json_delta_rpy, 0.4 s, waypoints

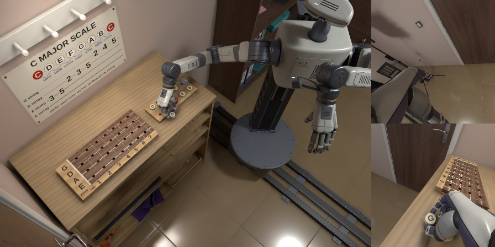R 229 -611 34, 24 31 -92, 80 -60 1, 15, tips 15 25 124, 16 67 125, 6 44 75, -10 40 66, -21 39 59. L 534 -103 431, 0 0 -100, -100 0 0, 96, tips 15 12 123, 21 -106 124, 4 -106 125, -13 -107 122, -28 -104 102. Base. Camera 1081 -513 1400, -51 -2 -86, -5 100 1

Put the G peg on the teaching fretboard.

{"right": {"position": {"x": 0.0, "y": -0.2, "z": 20.3}, "rotation": {"roll": 0.1, "pitch": 0.2, "yaw": -0.4}, "grip": 0.00, "thumb": {"thumb_x": 0.6, "thumb_y": 6.2, "thumb_z": -0.8}, "index": {"index_x": 0.5, "index_y": -6.9, "index_z": -0.7}, "middle": {"middle_x": 0.0, "middle_y": 0.0, "middle_z": -2.0}, "ring": {"ring_x": 0.0, "ring_y": 0.0, "ring_z": -2.0}, "little": {"little_x": 0.3, "little_y": 0.0, "little_z": -0.1}}, "left": {"position": {"x": 0.1, "y": -0.2, "z": -0.1}}}
